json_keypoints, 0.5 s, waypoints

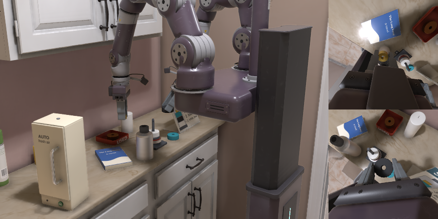R 402 -125 155, 38 43 -82, 75 -66 0, 50. L 418 132 179, -1 0 -100, 54 -84 -1, 27. Base. Camera -566 1116 614, 60 -75 -29, -79 -62 -1
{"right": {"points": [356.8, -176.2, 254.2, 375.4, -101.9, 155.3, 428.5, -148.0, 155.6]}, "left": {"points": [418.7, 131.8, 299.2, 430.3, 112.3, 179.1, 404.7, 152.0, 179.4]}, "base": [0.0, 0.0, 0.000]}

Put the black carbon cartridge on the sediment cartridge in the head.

{"right": {"points": [379.1, -99.3, 253.7, 387.6, -23.5, 155.1, 444.5, -59.5, 155.3]}, "left": {"points": [419.2, 132.7, 299.1, 429.3, 115.3, 179.0, 406.7, 150.4, 179.3]}}
